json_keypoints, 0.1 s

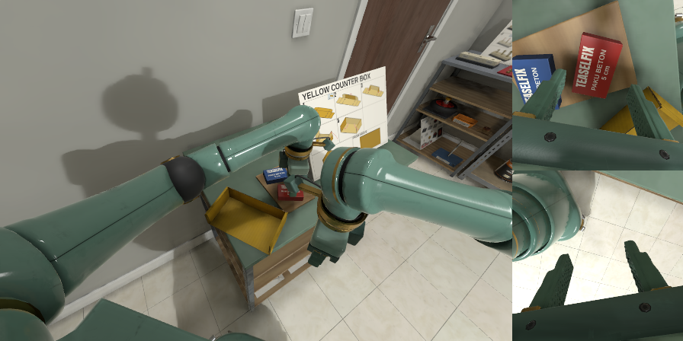R 339 -57 143, 0 0 -100, 98 -20 0, 59. L 545 24 76, -1 -1 -100, -97 -26 1, 70. Base. Head 16 47. Camera 148 22 540, 65 19 -73, 28 -96 0
{"right": {"points": [339.6, -56.7, 262.7, 300.4, -49.1, 142.7, 378.3, -65.0, 142.6]}, "left": {"points": [545.5, 25.0, 196.4, 501.3, 12.0, 76.9, 587.8, 35.0, 76.0]}, "base": [0.0, 0.0, 0.000], "head": [0.279, 0.821]}

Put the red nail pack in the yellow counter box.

{"right": {"points": [339.6, -56.7, 262.5, 300.4, -49.1, 142.5, 378.3, -65.1, 142.4]}, "left": {"points": [545.6, 24.7, 194.9, 501.8, 11.8, 75.2, 588.2, 35.1, 74.5]}, "base": [0.0, -0.1, 0.000], "head": [0.281, 0.821]}
